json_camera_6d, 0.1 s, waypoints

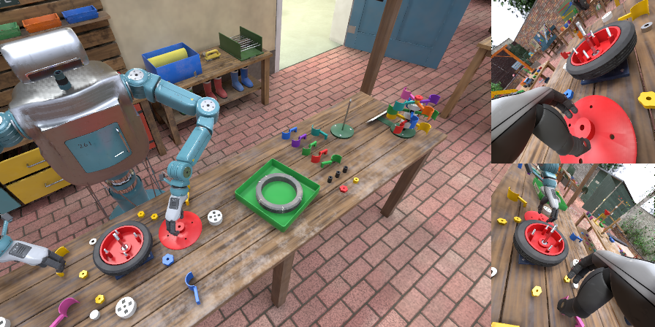R -602 317 832, 4 69 73, 99 9 -14, 42, tips 15 18 124, 24 75 125, 7 75 125. L -261 233 1039, 4 68 73, 18 -72 67, 52, tips 15 -14 125, 24 -80 125, 6 -80 125. Base. Camera 946, -4 -69 -72
{"right": {"position": [-0.602, 0.317, 0.832], "rotation": [0.159, -0.722, 0.673, 0.986, 0.086, -0.141], "gripper": 0.042, "thumb": [0.015, 0.018, 0.124], "index": [0.024, 0.075, 0.125], "middle": [0.007, 0.075, 0.125]}, "left": {"position": [-0.261, 0.233, 1.039], "rotation": [-0.983, -0.102, 0.156, 0.180, -0.722, 0.668], "gripper": 0.052, "thumb": [0.015, -0.014, 0.125], "index": [0.024, -0.080, 0.125], "middle": [0.006, -0.080, 0.125]}, "base": [0.000, 0.000, 0.000]}

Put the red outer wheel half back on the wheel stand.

{"right": {"position": [-0.601, 0.317, 0.831], "rotation": [0.167, -0.721, 0.673, 0.985, 0.094, -0.144], "gripper": 0.042, "thumb": [0.015, 0.018, 0.124], "index": [0.024, 0.075, 0.125], "middle": [0.007, 0.074, 0.125]}, "left": {"position": [-0.260, 0.246, 1.052], "rotation": [-0.983, -0.101, 0.156, 0.181, -0.722, 0.668], "gripper": 0.040, "thumb": [0.016, -0.023, 0.124], "index": [0.024, -0.075, 0.125], "middle": [0.006, -0.074, 0.125]}, "base": [0.000, 0.000, 0.000]}
